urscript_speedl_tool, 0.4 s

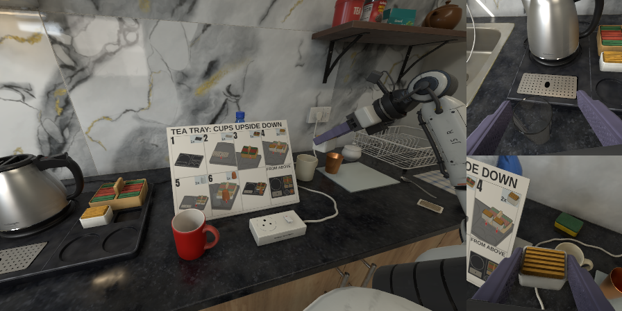R 305 185 554, -42 65 64, 84 -1 55, 64. L -484 260 148, -39 63 67, 86 0 51, 98. Base. Head -46 24. Camera 407, 0 41 91, 100 0 0

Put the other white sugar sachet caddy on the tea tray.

speedl(in_tool([0.070, -0.229, 0.039, 0.12, 0.00, -0.11]), a=5) # right
rq_move(147) # right
speedl(in_tool([-0.039, -0.048, 0.003, 0.12, -0.03, -0.08]), a=5) # left
rq_move(59) # left
set_base([0.000, 0.000, 0.000])
set_head([0.00, 0.00])
